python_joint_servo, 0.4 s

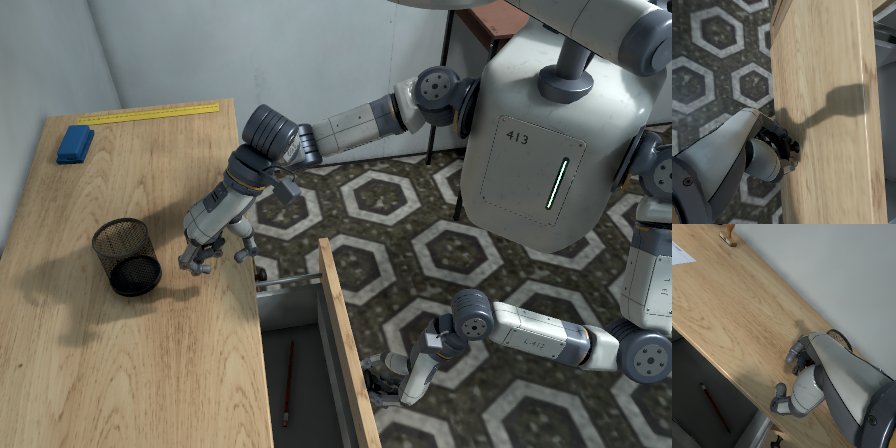R joints 50 49 -18 108 39 -108 49, 488 -315 293, 5 8 -100, 87 -50 0, 21, tips 16 22 106, 17 72 108, 6 44 74, -10 40 66, -21 39 59. L joints 31 17 -61 106 21 -71 143, 421 -99 84, 18 -87 -47, -51 -49 71, 21, tips 17 -28 124, 22 -64 126, 3 -64 126, -12 -56 122, -28 -58 109. Torso joints 389. Camera 830 117 909, -59 -40 -71, -56 83 0
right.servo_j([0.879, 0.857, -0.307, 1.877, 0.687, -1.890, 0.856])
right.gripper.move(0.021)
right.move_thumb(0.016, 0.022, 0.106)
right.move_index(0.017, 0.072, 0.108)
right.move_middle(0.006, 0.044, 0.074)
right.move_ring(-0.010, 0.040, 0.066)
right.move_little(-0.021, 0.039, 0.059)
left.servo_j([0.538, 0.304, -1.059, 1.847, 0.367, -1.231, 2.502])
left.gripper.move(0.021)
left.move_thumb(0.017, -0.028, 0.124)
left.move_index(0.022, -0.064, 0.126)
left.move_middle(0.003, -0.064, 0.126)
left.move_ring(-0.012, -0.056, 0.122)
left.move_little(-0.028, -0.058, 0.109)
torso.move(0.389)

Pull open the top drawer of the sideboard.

right.servo_j([0.946, 0.847, -0.432, 1.962, 0.693, -1.968, 1.016])
right.move_thumb(0.016, 0.021, 0.106)
right.move_index(0.016, 0.072, 0.107)
right.move_little(-0.022, 0.039, 0.060)
left.servo_j([0.372, 0.560, -1.035, 2.161, 0.336, -1.246, 2.551])
left.gripper.move(0.007)
left.move_thumb(0.018, -0.054, 0.115)
left.move_index(0.020, -0.046, 0.120)
left.move_middle(0.004, -0.054, 0.122)
